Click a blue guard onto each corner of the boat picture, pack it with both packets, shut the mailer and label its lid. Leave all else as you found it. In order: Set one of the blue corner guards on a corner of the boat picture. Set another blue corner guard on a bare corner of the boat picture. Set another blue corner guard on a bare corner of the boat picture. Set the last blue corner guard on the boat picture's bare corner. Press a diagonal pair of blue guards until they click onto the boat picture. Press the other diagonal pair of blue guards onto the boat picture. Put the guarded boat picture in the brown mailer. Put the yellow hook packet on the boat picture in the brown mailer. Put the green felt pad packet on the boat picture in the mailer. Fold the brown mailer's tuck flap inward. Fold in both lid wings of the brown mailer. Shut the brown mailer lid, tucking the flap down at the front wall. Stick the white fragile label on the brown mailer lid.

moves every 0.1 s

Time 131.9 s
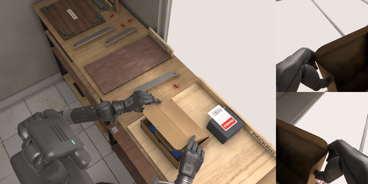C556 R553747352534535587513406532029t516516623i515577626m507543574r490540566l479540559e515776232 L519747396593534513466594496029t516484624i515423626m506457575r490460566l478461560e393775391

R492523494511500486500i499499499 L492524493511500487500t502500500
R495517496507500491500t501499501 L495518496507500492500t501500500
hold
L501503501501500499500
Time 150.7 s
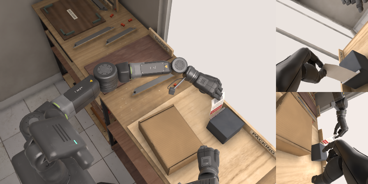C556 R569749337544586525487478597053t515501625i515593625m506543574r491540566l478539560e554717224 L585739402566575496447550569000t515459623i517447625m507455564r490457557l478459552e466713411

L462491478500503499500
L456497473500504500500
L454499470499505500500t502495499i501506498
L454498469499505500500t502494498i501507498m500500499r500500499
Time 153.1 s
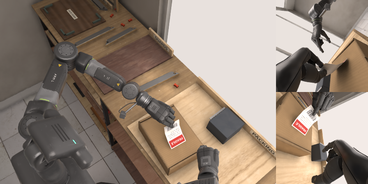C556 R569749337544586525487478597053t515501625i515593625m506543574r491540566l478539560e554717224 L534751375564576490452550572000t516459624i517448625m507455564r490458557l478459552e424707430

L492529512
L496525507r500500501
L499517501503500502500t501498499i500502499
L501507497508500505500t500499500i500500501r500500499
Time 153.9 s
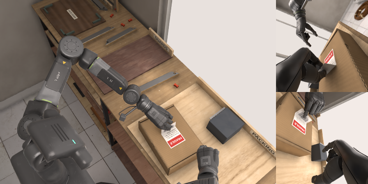C556 R569749337544586525487478597053t515501625i515593625m506543574r491540566l478539560e554717224 L533761377555583506448529580000t514459623i517447626m507456565r490458557l478459552e434690426

L502504495515500509500t502505501i500495499
L502505496516499509500t502513501i499486498m500500503r500501502l500501502
L502504497514499508500t502508501i499492497
L501504498510500507500t503515502i499491499m500500502r500501504l501502503
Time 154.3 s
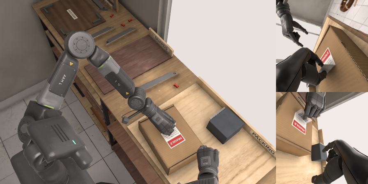C556 R569749337544586525487478597053t515501625i515593625m506543574r491540566l478539560e554717224 L533762376545586524445505584002t514464623i516438624m507456567r490459559l478459554e450667410

L501504499508500505500t503517501i499494501m500500502r500501504l501502503e517485477
L500504499507500504500t503516501m500500502r500501505l501501503e513491483
L500504498507500504500t502514500i499495501r500501504l501501502e512493485
L501501497507500504500t499502500m500500502r500500502l500500502e511493486
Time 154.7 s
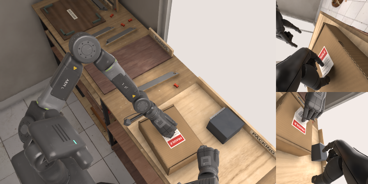C556 R569749337544586525487478597053t515501625i515593625m506543574r491540566l478539560e554717224 L534764376539586533445493583022t517482624i515432625m507456569r490460564l479461557e455662402

L500500497507500504500t499496500i500497500m500500502r500500502e510494486
L500500497507500504500t498493500m500500502l500500501e509494486
L499502498506500504500t499494500i500504500m500500503l500499501
L498502499504500503500t500492499i501508499m499500500r500500498l500499499e507497490
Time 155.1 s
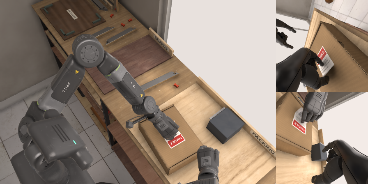C556 R569749337544586525487478597053t515501625i515593625m506543574r491540566l478539560e554717224 L534764375535584541446482582018t515477624i515432625m507456572r490460566l478461559e459659396

Lt501489498i502511498m500500498l501500498
L497502502t501493498i502507498l501500499
L497501503t500501500i500497500m500500501r500500501l501500501
L496500503t499512501i499485502m500501503r500500502l500500502
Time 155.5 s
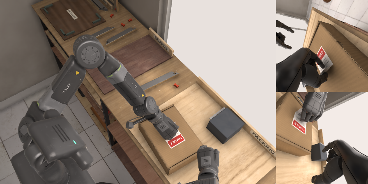C556 R569749337544586525487478597053t515501625i515593625m506543574r491540566l478539560e554717224 L534765376534584543446480582006t516469622i517440623m507456570r490460564l479461557e459659395

L496499503t499508502i498489503
L497499503t499510501i498483502m500500502l500500501
L498500503t500501501i499487502l500500501
L498501503t500506500i499482501
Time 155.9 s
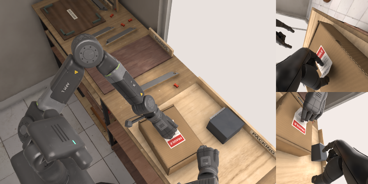C556 R569749337544586525487478597053t515501625i515593625m506543574r491540566l478539560e554717224 L533764377534584543446480582022t515480624i515430625m507457574r490460566l479461559e458658396

L498501503t500499500i499488501e498503505
L498501503t500505500i500482501e498504506
L498501503t500501500i500487501
L498501503t500507500i501482500
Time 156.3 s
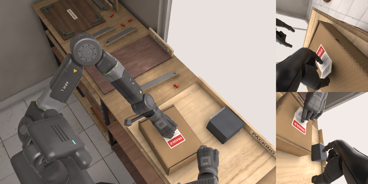C556 R569749337544586525487478597053t515501625i515593625m506543574r491540566l478539560e554717224 L532763378534584543446480582029t515483624i514421625m507457574r490460566l478461560e457659398

L498502503t500510500i502478498
L498502502i502478497
Li503482497
hold
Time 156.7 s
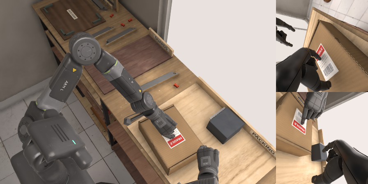C556 R569749337544586525487478597053t515501625i515593625m506543574r491540566l478539560e554717224 L532763379534584543446480582046t515492624i514405624m506457574r490460566l478461560e456659398

Li504494500
Li504496500
L499500498500501500500t500495500i502506502
L500494497498501499500t500496500i501509501
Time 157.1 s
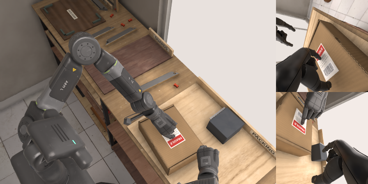C556 R569749337544586525487478597053t515501625i515593625m506543574r491540566l478539560e554717224 L532763379534584542446481582046t515492624i515405624m506457574r490460566l478461560e456659399

L501491495494502497500t500496500
L504494492489502494500t500498500i500506500
L503502491487503493500i500506500
L501506496t500498500i500504500
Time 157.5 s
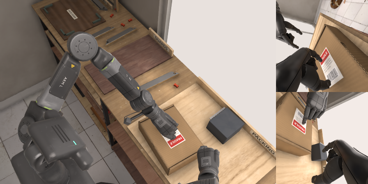C556 R569749337544586525487478597053t515501625i515593625m506543574r491540566l478539560e554717224 L534762375541586530448495585037t515488624i515415625m506457574r490460566l478461560e451666408

L500507500497500498500t500501500i500502500
L500508500t500499500i500503500
L500505497t500493500i500509500m500500499r500500499l500500499
L502496494t500499500i500502500m500500501r500500501l501500500
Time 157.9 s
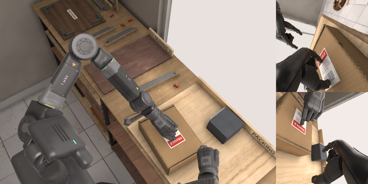C556 R569749337544586525487478597053t515501625i515593625m506543574r491540566l478539560e554717224 L534765374543586528448499585033t515487624i515420625m506457574r490460566l478461560e451672412

L504491491i500499500r500500501
L506493489m500500501r500500501
L504500489t500502500
L502506494
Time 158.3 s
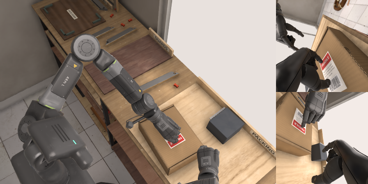C556 R569749337544586525487478597053t515501625i515593625m506543574r491540566l478539560e554717224 L537763370543586528448498585034t515487624i515419625m506457575r490460567l479461560e454671409

L499508499
L498505501
hold
hold
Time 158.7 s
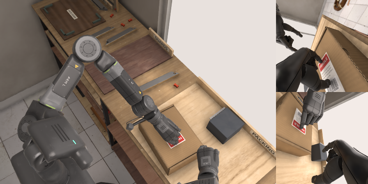C556 R569749337544586525487478597053t515501625i515593625m506543574r491540566l478539560e554717224 L537765370543586528448499585034t514487624i514419625m506457575r490460567l479461560e454673411

L499501501
L499500501t501502500i501498501
L498491501t501508500i501492501
L498479501500499500500t501514500i502484500
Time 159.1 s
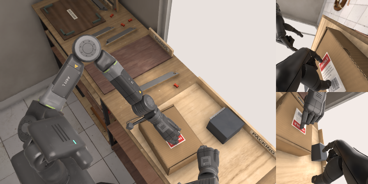C556 R569749337544586525487478597053t515501625i515593625m506543574r491540566l478539560e554717224 L537763370543586528448499585041t515492625i515414626m506457575r490460567l479461560e454672410

L495476500500496498500i500487500e487491503
L490483500499491496500t500507500i500494500e479517522
L485492502499487494500i499500500e476540534
L484496504499484492500e479546531
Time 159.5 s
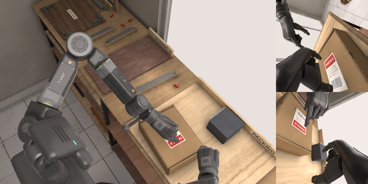C556 R569749337544586525487478597053t515501625i515593625m506543574r491540566l478539560e554717224 L533757370544584533436503577055t515501625i515405626m506457575r490460567l479461560e446676416

L485495504499483492500t500499500e485537521
L485493503500484494500
L485488504501486497500
L485483506501487499500
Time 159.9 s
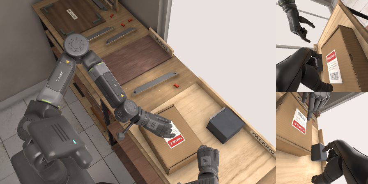C556 R569749337544586525487478597053t515501625i515593625m506543574r491540566l478539560e554717224 L527753372541581542422508561054t515500625i515406626m506457575r490460567l479461560e441686423

L485476508502489502500
L484470511502490506500
L482467515502492507500
L480469519501494507500
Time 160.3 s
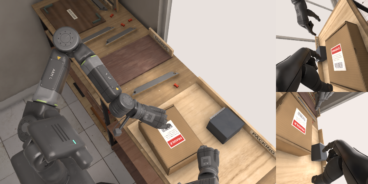C556 R569749337544586525487478597053t515501625i515593625m506543574r491540566l478539560e554717224 L520742378530582549414501551054t515500625i515406626m506457575r490460567l479461560e436675421

L478478524499498505500e462482501
L476487531497503503500e451496507
L474497537495508500500e441512512
L474502540494511498500e438526513
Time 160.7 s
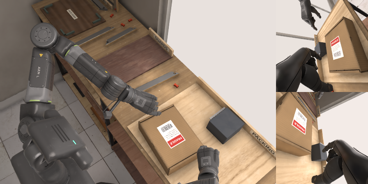C556 R569749337544586526487478597053t515501625i515593625m506543574r491540566l478539560e554717224 L511738390530585543417501556054t515500625i515406626m506457575r490460567l479461560e416673423

L474505541493512498500e440537511
L475506541493512498500e444541507
L482504529495509498500
L492501513498505499500
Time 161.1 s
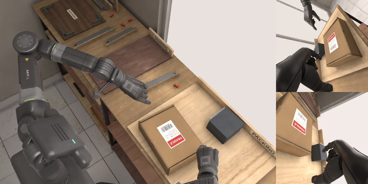C556 R568749337544586525487478597053t515501625i515593625m506543574r491540566l478539560e554717224 L502740404538587531426509566054t515500625i515406626m506457575r490460567l479461560e394688426

hold
hold
hold
hold
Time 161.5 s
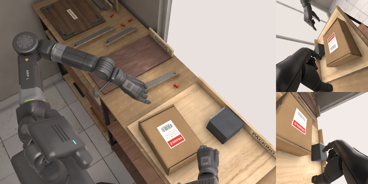C556 R569749337544586525487478597053t515501625i515593625m506543574r491540566l478539560e554717224 L503740404538587531426508567054t515500625i515406626m506457575r490460567l479461560e394688426

hold
L499500499
L500500499
hold
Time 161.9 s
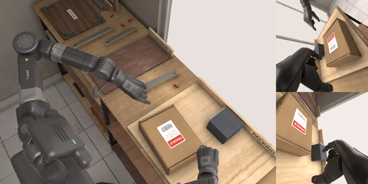C556 R569749337544586525487478597053t515501625i515593625m506543574r491540566l478539560e554717224 L503740404538587531426508567054t515500625i515406626m506457575r490460567l479461560e394688426

hold
hold
hold
hold
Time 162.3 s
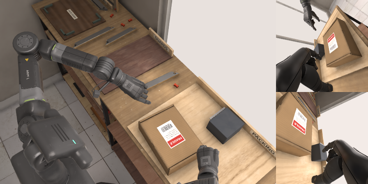C556 R569749337544586525487478597053t515501625i515593625m506543574r491540566l478539560e554717224 L503740404538587531426508567054t515500625i515406626m506457575r490460567l479461560e394688426

hold
hold
hold
hold
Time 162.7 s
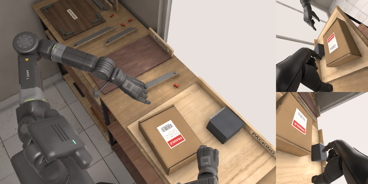C556 R569749337544586525487478597053t515501625i515593625m506543574r491540566l478539560e554717224 L503740404538587531426508567054t515500625i515406626m506457575r490460567l479461560e394688426

done
